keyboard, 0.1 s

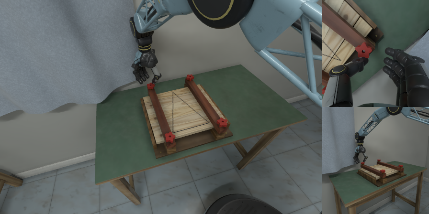R -92 496 655, 0 100 0, -82 0 57, 43, tips 0 -32 175, 30 34 178, 0 34 178, -30 35 178. Base. Camera 1385, -4 74 67, 100 5 0

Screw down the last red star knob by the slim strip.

> a4 s13 q1 z5 thumb 0 -2 0
